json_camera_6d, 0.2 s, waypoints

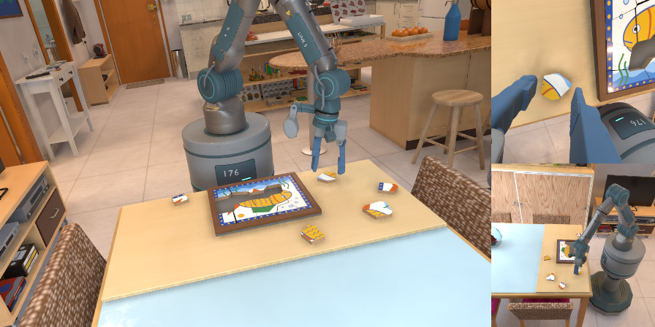R 212 9 1062, -6 87 48, -96 -18 21, 59. Base. Camera 1295, -11 -89 -43
{"arm": {"position": [0.212, 0.009, 1.062], "rotation": [-0.276, 0.451, -0.848, -0.959, -0.184, 0.214], "gripper": 0.059}, "base": [0.000, 0.000, 0.000]}

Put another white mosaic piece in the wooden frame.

{"arm": {"position": [0.213, 0.019, 1.067], "rotation": [-0.278, 0.452, -0.848, -0.959, -0.185, 0.215], "gripper": 0.059}, "base": [0.000, 0.000, 0.000]}
